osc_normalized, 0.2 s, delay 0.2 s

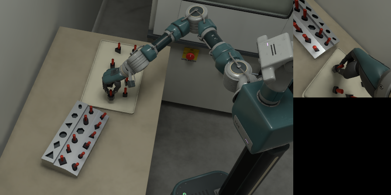R 470 -436 880, 0 0 -100, 93 -38 0, 1, tips 15 35 124, 16 57 126, 6 44 68, -10 40 61, -21 40 55. Base. Camera 803 566 2213, -28 -55 -79, -94 34 10

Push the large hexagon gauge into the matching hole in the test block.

[0.185, 0.149, 0.136, 0.001, -0.001, 0.026, 1.00, 0.000, 0.000, 0.000, 0.000, 0.000, 0.000, 0.000, 0.000, 0.000, 0.000, 0.000, 0.000, 0.000, 0.000, 0.000, 0.000, 0.000, 0.000]
